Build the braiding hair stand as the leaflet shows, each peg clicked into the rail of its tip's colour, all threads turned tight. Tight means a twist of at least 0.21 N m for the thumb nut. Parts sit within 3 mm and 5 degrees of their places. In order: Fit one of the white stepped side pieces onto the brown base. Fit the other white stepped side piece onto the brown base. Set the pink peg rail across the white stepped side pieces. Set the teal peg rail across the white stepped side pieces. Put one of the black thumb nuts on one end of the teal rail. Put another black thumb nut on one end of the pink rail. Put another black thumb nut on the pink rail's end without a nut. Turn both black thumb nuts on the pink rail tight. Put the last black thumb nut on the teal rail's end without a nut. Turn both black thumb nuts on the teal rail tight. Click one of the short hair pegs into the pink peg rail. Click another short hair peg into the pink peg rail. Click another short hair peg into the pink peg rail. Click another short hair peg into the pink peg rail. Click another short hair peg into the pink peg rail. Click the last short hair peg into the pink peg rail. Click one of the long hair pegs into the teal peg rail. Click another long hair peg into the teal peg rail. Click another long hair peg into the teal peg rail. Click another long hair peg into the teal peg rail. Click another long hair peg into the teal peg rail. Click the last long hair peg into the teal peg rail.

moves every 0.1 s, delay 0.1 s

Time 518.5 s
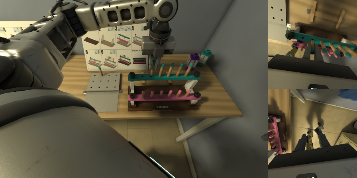C552 R585568259500600500542500409042e622524198 L522576338500600500600500502012e451531343 E537553

L500506500
L500506499
L499506500
L500507500
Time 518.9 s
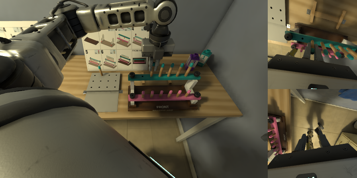C552 R585568259500600500542500409042e622524199 L522578338500600501600500502012e451532343 E537553

L500508500
L500509500
L500511500
L500512500
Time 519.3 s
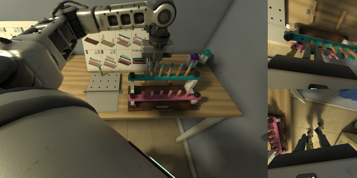C552 R585568259500600500542500409042e622524199 L522579339500600501600500502012e451533343 E537553

L500510500
hold
L500508500
L500505500
L500503500
L500501500
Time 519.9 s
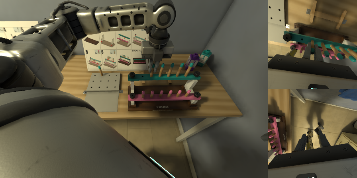C552 R585568259500600500542500409042e622524199 L522580338500600501600500502012e451533343 E537553

L500500500
hold
hold
L500500500500500500515
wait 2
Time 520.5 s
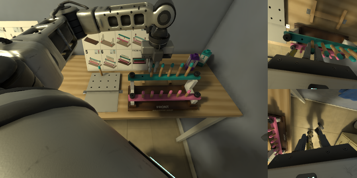C552 R585568259500600500542500409042e622524198 L522579338500600501600500502026e451533342 E537553

hold
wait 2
L500487500e500490501
Re500498499 L499474500
L494468503
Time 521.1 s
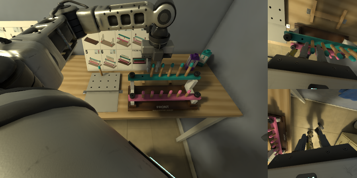C552 R585567259500600500542500409042e621523198 L522573338500600501600500502027e451528342 E537553

L486472507
L472489512
L461504517
L454513520
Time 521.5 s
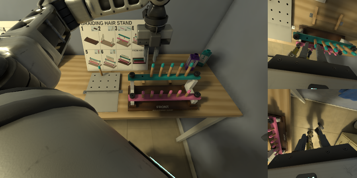C552 R585568259500600500542500409042e621523198 L513568342500600501600500502027e440527341 E537553

L453516521
L453516521
L453516521
L452517521
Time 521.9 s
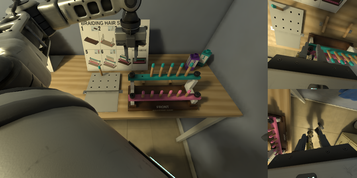C552 R585568259500600500542500409042e621523198 L493574351500600501600500502027e422529333 E537553

L452517521499500500500
L452516521
L452516521
L453516521
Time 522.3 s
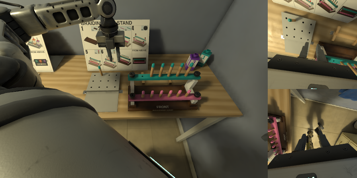C552 R585568259500600500542500409042e621523198 L473581360500600500600500502027e408529324 E537553

L454517520
L457521519
L463526516
L477527510
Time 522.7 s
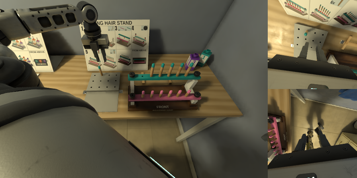C552 R585568259500600500542500409042e621523198 L453590369500600500600500502027e402528317 E537553

L490524505
L497514501
L500505500
hold
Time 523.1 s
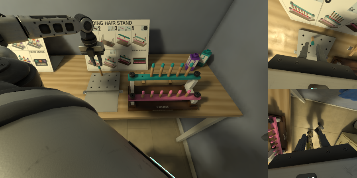C552 R585568259500600500542500409042e621523198 L449598371500600500600500502027e402529317 E537553

hold
hold
L501512500
L501524500
L501528500
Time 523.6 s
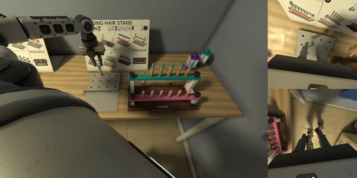C552 R585568259500600500542500409042e621523198 L449602371500600500600500502027e403530318 E537553

L500524501
L500515500
L500505500500500500473
hold
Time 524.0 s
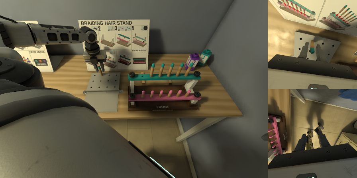C552 R585568259500600500542500409042e621523198 L449610371500600500600500502024e404531320 E537553

hold
hold
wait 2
L502489499
L506479497
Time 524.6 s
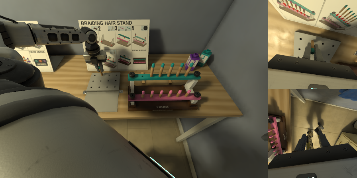C552 R585568259500600500542500409042e621523198 L449609371500600500600500502012e404531319 E537553

L519474491
L531474484
L540472480
L542471478
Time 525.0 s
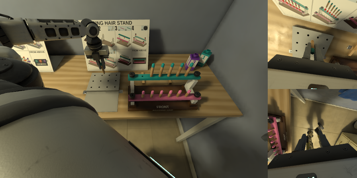C552 R585568259500600500542500409042e621523198 L459598366500600500600500502012e405530321 E537553

L543471477e514498516
L543471477
L544470478
L543471477
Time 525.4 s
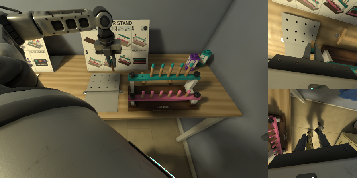C552 R585568259500600500542500409042e621523198 L477586356500600500600500502012e413530328 E537553

L543470477
L543471478
L544471478
L543474478
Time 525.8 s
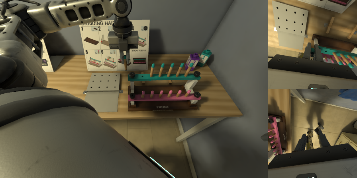C552 R585568259500600500542500409042e621523198 L499571345500600500600500502012e428529337 E537553

L537486481e536494514
L529501485e528498510
L518515491e514504504
L508523496e504508501
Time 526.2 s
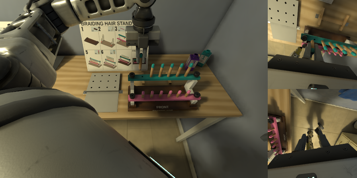C552 R585568259500600500542500409042e621523198 L511569339500600500600500502012e440528341 E537553

L502518498
L500509499
hold
L500501501
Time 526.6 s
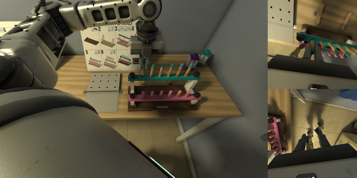C552 R585568259500600500542500409042e621523198 L512576338500600500600500502012e440530341 E537553

hold
hold
hold
L500501500
L499503500
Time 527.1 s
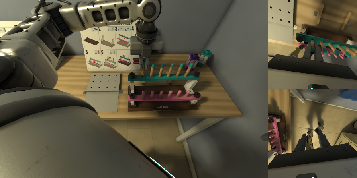C552 R585568259500600500542500409042e621523198 L512576338500600500600500502012e440530341 E537553

L499505500
L500505500
L500505500
L500506500
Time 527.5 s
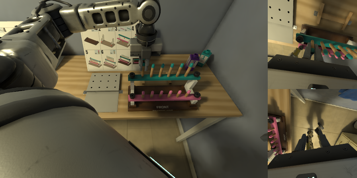C552 R585568259500600500542500409042e621523198 L512578338500600500600500502012e440531341 E537553

L500506500501500500500
L500507500
L500508501
L500509501
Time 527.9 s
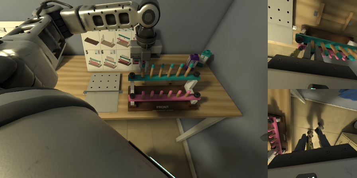C552 R585568259500600500542500409042e622523199 L512579338500600501600500502012e440532341 E537553

L500510501
L500510500
hold
L500509501
L500506501
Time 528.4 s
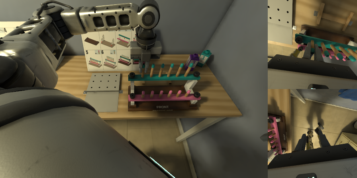C552 R585568259500600500542500409042e622523199 L512580338500600501600500502012e440532341 E537553

L500504501
L500502501
L500501500
hold
hold
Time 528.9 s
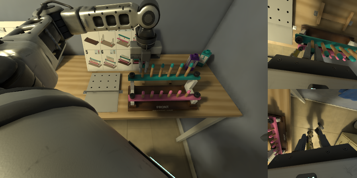C552 R585568259500600500542500409042e621523198 L512580338500600501600500502012e440532341 E537553

L500501501500500500515
hold
hold
hold
hold
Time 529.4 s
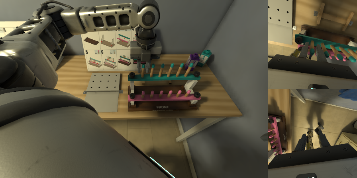C552 R585568259500600500542500409042e621523198 L512580338500600500600500502027e440532341 E537553

hold
L500488500
L499476500
L494467499
L486467499500500500533
